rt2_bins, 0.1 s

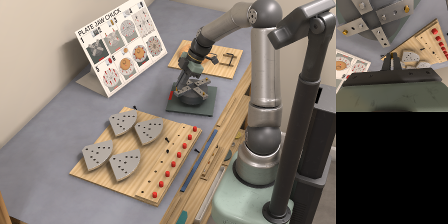R 425 -217 123, 33 34 -88, -73 69 0, 7. Base. Camera -130 1112 1205, 32 -70 -65, -91 -42 0

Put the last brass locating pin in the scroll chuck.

0 128 124 122 131 126 126 254 128 128 128
